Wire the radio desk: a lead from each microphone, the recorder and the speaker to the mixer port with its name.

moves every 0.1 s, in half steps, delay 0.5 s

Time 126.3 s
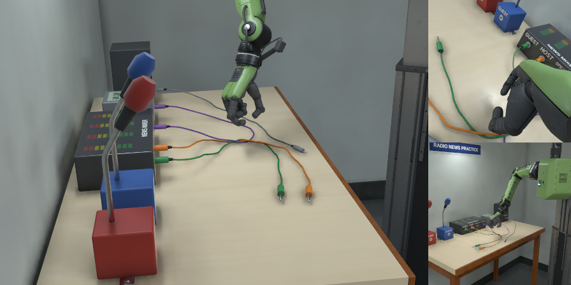C522 R513618579530595493425519437014t517526606i517567608m506543574r490540566e516508640

R506488505490488480500
R508486507488488479500
R506482508487488480500
R506480511487490480500
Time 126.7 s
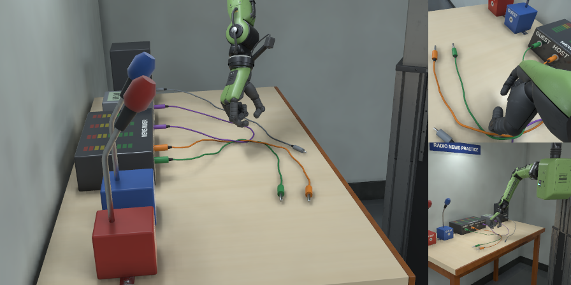C522 R515617578544589488434523429014t517526606i517567608m506543574r490540566e516508641

R511480511488490481500
R540482499488488484500
R572486485485490487500
R596490476480500488500
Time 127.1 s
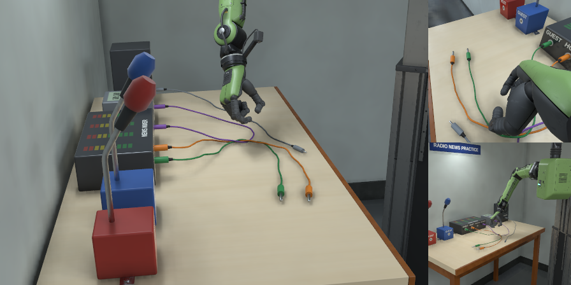C522 R517613580559579484445525420014t517526606i517567608m506543574r490540566e517508641

R598492477477510490500
R577494481481514492500
R546496487486512495500
R518498491493506498500
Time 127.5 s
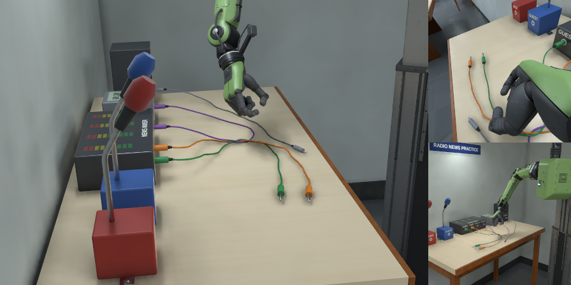C522 R525610579568571482453524415014t517526606i517567608m506543574r490540566e518509643

hold
hold
hold
B500500499
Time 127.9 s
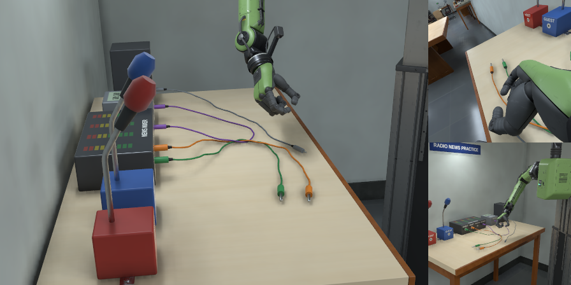C522 R541609575570564468448515416014t517526606i517567608m506543574r490540566e527518653

R501500502 B500500489
B500500475
R500500503 B500500464
B500500468
